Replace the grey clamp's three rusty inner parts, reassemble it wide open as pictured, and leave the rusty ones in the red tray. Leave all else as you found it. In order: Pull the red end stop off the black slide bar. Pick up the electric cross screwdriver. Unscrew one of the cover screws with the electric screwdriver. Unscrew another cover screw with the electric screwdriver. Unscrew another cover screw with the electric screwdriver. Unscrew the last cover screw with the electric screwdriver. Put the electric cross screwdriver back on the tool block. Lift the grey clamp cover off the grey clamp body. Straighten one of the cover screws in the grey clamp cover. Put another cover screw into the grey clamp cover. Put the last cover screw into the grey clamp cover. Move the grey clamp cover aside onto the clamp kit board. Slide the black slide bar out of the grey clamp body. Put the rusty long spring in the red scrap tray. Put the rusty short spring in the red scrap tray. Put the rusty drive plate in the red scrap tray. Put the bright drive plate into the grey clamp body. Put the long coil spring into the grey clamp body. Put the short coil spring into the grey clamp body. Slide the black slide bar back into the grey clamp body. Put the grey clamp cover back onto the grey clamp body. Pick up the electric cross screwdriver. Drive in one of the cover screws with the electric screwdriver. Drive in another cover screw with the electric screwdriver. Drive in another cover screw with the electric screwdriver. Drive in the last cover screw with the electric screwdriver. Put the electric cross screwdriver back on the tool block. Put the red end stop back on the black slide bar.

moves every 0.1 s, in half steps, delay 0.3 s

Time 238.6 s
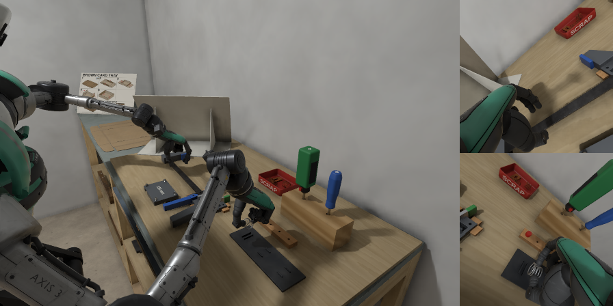C524 R512613389488599493584514552009t518529607i518563608m507544565r490542558l478541552e470586301 L452611479500600500415500447040t515481624i524426626m506426626r490460566l479461560e347549482

R438498582
R443498578e493498569
R449502568
R464510547
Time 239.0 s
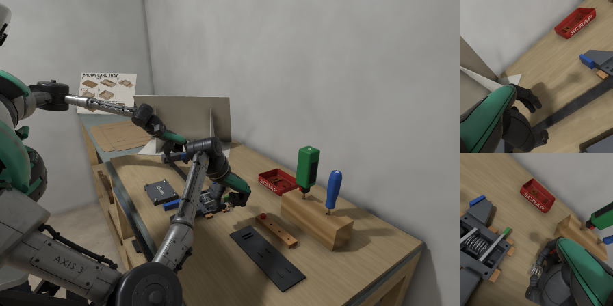C524 R500613407488599492584514553009t518529607i518563608m507544565r490542558l478541552e469589316 L452611479500600500415500447040t515481624i524426626m506426626r490460566l479461560e347549482

R481518526
R493516510
hold
hold
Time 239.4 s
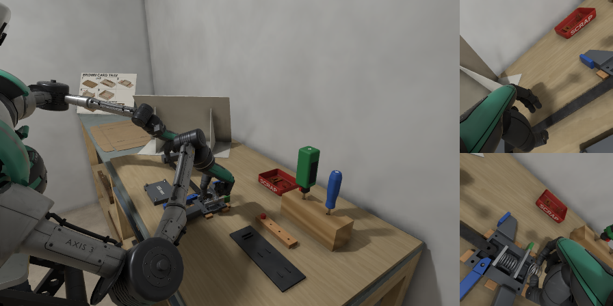C524 R491614419488599492584514552009t518529607i518563608m507544565r490542558l478541552e467589329 L451611479500600500415500447040t515481624i524426626m506426626r490460566l479461560e347549482

hold
R499508498500498500500
R501518497500496500500
R501520497500496500500
R500516500
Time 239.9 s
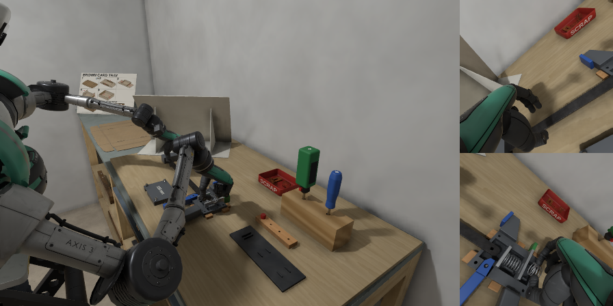C524 R490616420488599492584514552009t518529607i518563608m507544565r490542558l478541552e466590329 L452611479500600500415500447040t515481624i524426626m506426626r490460566l479461560e347549482

R497512503
R494506507
R497502503
R499502498
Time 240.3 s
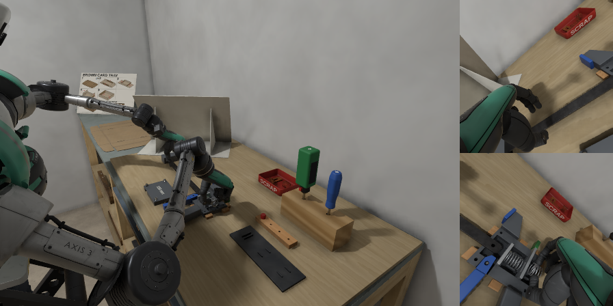C524 R491619420488599492583514554009t518529607i518563608m507544565r490542558l478541552e466591328 L452611479500600500415500447040t515481624i524426626m506426626r490460566l479461560e347549482

R501506497
R499508498
R500510500
R500510500
